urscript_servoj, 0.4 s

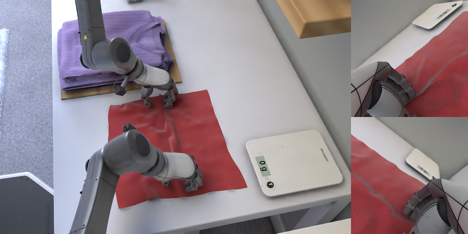R joints 49 44 -76 109 17 -72 87, 659 -129 17, 2 0 -100, 100 -1 2, 32, tips 14 24 135, 25 71 136, 6 72 136, -11 72 132. L joints 78 46 -116 110 19 -58 118, 650 127 17, 1 0 -100, -100 2 -1, 30, tips 14 -26 135, 25 -72 136, 6 -73 136, -11 -74 131. Torso joints 693. Base. Camera 559 -537 868, 12 58 -81, 98 -19 2
servoj([0.8472, 0.7640, -1.3222, 1.8950, 0.2940, -1.2627, 1.5156]) # right
rq_move(177) # right
set_thumb([0.014, 0.024, 0.135]) # right
set_index([0.025, 0.071, 0.136]) # right
set_middle([0.006, 0.072, 0.136]) # right
set_ring([-0.011, 0.072, 0.132]) # right
servoj([1.3687, 0.8058, -2.0242, 1.9286, 0.3348, -1.0080, 2.0668]) # left
rq_move(181) # left
set_thumb([0.014, -0.026, 0.135]) # left
set_index([0.025, -0.072, 0.136]) # left
set_middle([0.006, -0.073, 0.136]) # left
set_ring([-0.011, -0.074, 0.131]) # left
set_torso([0.693])
set_base([0.000, 0.000, 0.0000])

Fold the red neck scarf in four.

servoj([0.8404, 0.7614, -1.3252, 1.8899, 0.2772, -1.2576, 1.5216]) # right
rq_move(255) # right
set_thumb([0.017, 0.052, 0.127]) # right
set_index([0.023, 0.055, 0.131]) # right
set_middle([0.006, 0.062, 0.133]) # right
set_ring([-0.011, 0.064, 0.132]) # right
servoj([1.3620, 0.8045, -2.0244, 1.9255, 0.3217, -1.0105, 2.0729]) # left
rq_move(255) # left
set_thumb([0.017, -0.056, 0.125]) # left
set_index([0.024, -0.056, 0.130]) # left
set_middle([0.006, -0.063, 0.132]) # left
set_ring([-0.011, -0.066, 0.131]) # left
